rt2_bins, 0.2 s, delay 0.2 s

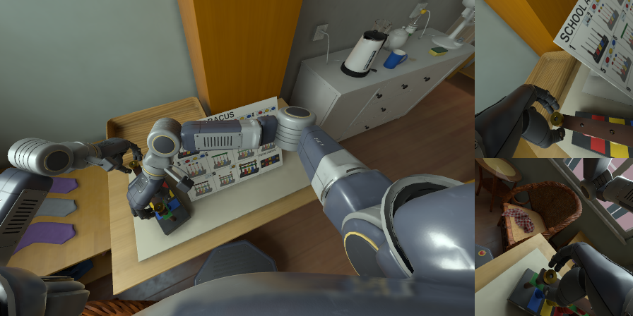R 296 180 191, 0 0 -100, -51 86 0, 34, tips 14 22 124, 24 71 125, 6 71 125, -10 40 66, -21 39 59. L 460 270 191, 0 0 -100, -92 40 0, 34, tips 15 -22 125, 24 -71 126, 7 -71 125, -10 -40 66, -22 -39 60. Base. Head -11 57. Camera 102 -11 689, 53 -11 -84, -20 -98 0

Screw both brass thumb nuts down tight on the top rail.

0 128 128 127 128 128 124 195 128 131 128 128 126 128 128 126 128 128 128 128 128 128 128 128 128 128 128 128 124 198 128 125 128 128 130 128 128 130 128 128 128 128 128 128 128 128 128 128 128 128
